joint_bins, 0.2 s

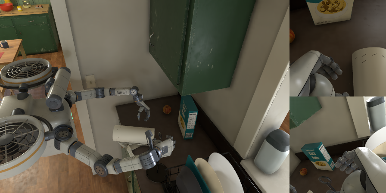R joints 76 46 -1 49 78 -96 20, 542 -351 1297, 11 85 -52, 99 -12 1, 52, tips 15 14 124, 21 81 125, 4 80 125, -12 81 122, -28 83 109. L joints 71 26 -59 58 78 -72 34, 575 89 1031, -34 -46 -82, -93 6 35, 38, tips 15 -16 125, 21 -70 126, 4 -67 125, -12 -77 122, -27 -100 105. Torso joints 663. Camera 249 -1013 2107, 23 76 -60, 96 -29 1

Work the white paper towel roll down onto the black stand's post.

128 128 128 127 128 128 128 138 128 128 128 128 128 128 128 128 128 128 128 128 128 128 128 128 128 128 128 128 128 128 81 128 126 128 128 131 128 128 130 128 128 131 128 128 130 129 128
